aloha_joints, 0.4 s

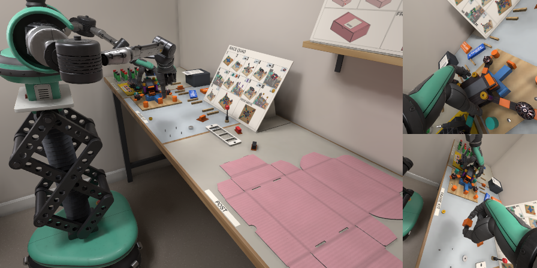R joints 84 82 -84 121 108 -56 -39, 399 -220 141, 1 0 -100, 34 94 0, 13, tips 15 28 124, 15 66 125, 7 45 64, -10 42 57, -21 41 52. L joints 88 55 -102 129 35 -71 76, 445 125 82, 8 8 -99, -99 16 -7, 90, tips 15 5 125, 24 -99 125, 6 -99 126, -10 -40 66, -22 -39 59. Torso joints 294. Base. Camera 62 -1199 494, 41 79 -47, 89 -46 -1
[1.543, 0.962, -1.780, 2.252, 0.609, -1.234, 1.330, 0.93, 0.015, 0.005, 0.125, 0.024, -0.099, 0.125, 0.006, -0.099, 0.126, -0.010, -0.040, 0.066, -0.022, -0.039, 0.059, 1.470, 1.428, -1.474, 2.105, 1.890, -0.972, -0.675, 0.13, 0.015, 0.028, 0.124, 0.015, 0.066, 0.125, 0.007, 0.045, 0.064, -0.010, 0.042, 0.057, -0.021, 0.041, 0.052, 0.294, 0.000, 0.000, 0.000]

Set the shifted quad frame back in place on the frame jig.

[1.542, 0.961, -1.780, 2.251, 0.607, -1.234, 1.330, 0.85, 0.015, 0.002, 0.125, 0.024, -0.093, 0.125, 0.006, -0.095, 0.126, -0.010, -0.040, 0.067, -0.021, -0.039, 0.059, 1.470, 1.426, -1.474, 2.104, 1.890, -0.973, -0.674, 0.00, 0.016, 0.036, 0.123, 0.016, 0.059, 0.123, 0.007, 0.045, 0.064, -0.010, 0.042, 0.057, -0.021, 0.041, 0.052, 0.294, 0.000, 0.000, 0.000]
